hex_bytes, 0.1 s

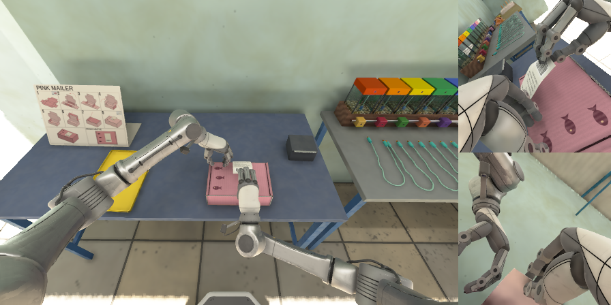R 52 573 414, 1 24 97, -1 -97 24, 0, tips 17 43 134, 25 57 135, 7 57 135, -11 53 131. L -43 609 488, 0 100 0, -100 0 -8, 32, tips 15 -26 134, 25 -74 135, 7 -74 135, -11 -75 131. Base. Head 0 48. Camera 729, 0 74 67, 100 0 0

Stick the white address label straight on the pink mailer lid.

7FA7A6805800800800FFF800800800800800800800800800800800800800800800800800800B1B800800800800800800800800800800800800800800800800800
